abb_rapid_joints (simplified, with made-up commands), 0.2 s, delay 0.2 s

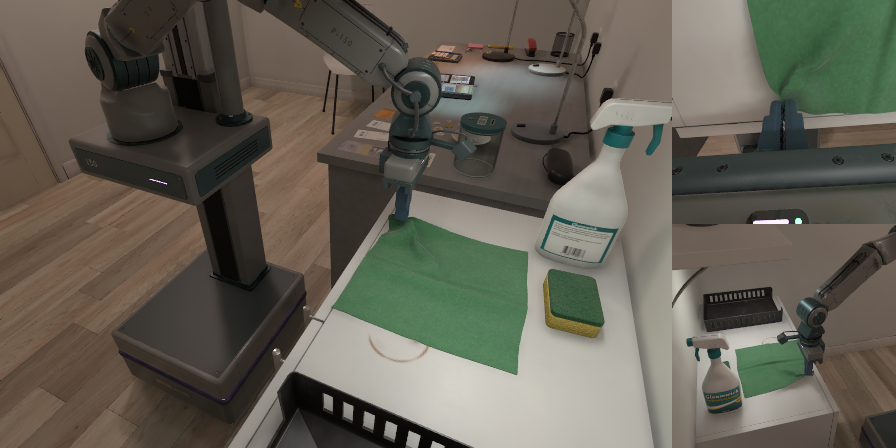R joints -73 55 26 74 -26 57 14, 80 628 842, 0 -1 -100, 100 0 0, 2. Torso joints 491. Camera 666 776 1255, -73 -35 -59, -42 91 -1
MoveAbsJ [-73.5,55.4,26.3,73.7,-25.9,57.1,14.0], v10, fine, tool0;
g_MoveTo 2.1;
Set_torso [491.1];

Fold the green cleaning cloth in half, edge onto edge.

MoveAbsJ [-67.7,55.7,28.9,62.3,-22.5,68.0,3.9], v300, fine, tool0;
g_MoveTo 5.1;
